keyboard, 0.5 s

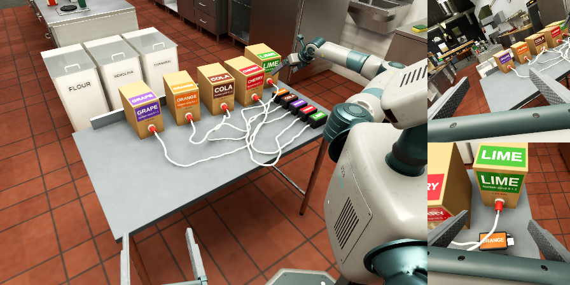R 362 719 1362, -33 75 57, 92 10 39, 128. L -131 569 324, -26 7 96, 93 28 23, 128. Base. Camera 881, -1 67 75, 100 2 0

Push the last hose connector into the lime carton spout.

esc
